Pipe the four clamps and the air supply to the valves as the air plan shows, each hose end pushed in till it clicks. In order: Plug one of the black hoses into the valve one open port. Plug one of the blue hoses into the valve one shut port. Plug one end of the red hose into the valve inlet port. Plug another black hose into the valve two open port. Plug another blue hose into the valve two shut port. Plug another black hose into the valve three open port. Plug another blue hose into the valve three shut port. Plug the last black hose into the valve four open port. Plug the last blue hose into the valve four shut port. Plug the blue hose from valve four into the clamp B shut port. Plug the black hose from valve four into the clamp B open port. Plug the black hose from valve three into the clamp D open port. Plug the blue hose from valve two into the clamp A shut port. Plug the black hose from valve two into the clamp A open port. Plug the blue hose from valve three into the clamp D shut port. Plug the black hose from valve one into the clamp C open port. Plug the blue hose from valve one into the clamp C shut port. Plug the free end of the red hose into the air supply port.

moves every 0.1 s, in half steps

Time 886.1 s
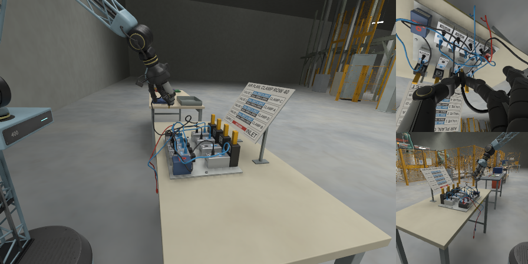C519 R466535463534587536437493577006t500486675i530595676m500515678r470594676e351416412

R633508505509498491500
R629522510510500493500
R623536512510500493500
R605552515508500493500
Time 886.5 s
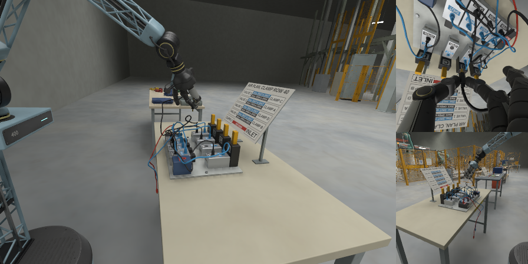C519 R498539465537583542435490575006t500486675i530595676m500515678r470594676e373429408

R583562515e578564505
R553574517
R531588516
R515594511
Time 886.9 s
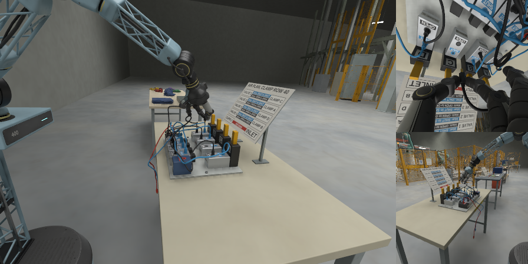C519 R511555468538582543435490575006t500486675i530595676m500515678r470594676e388442409

R509590509
R507580510
R507572510
R506556506
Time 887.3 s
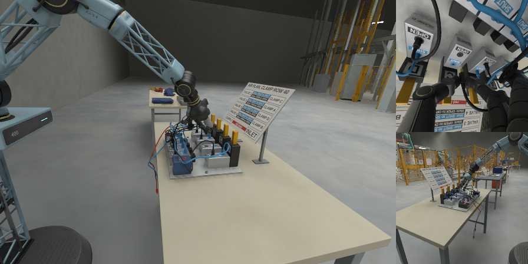C519 R513572470538582544435490575006t500486675i530595676m500515678r470594676e396452408

R506542504
R504528502
R504518502
R502510500
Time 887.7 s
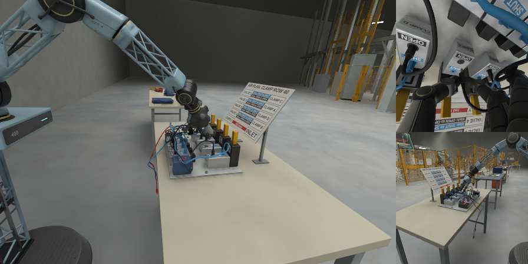C519 R514579471538582544435490575006t500486675i530596675m500515678r470594676e400456407

hold
hold
hold
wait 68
R498508500
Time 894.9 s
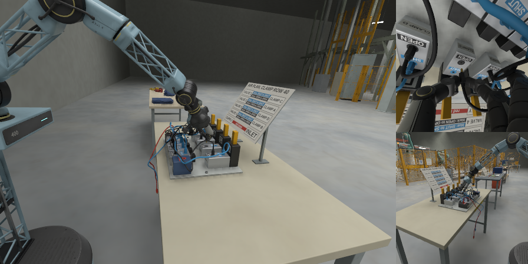C519 R514580470538581544435490575006t500486675i530596675m500515678r470594676e400456407

R496516498
R496520496e504506502
R496520496
R500514502
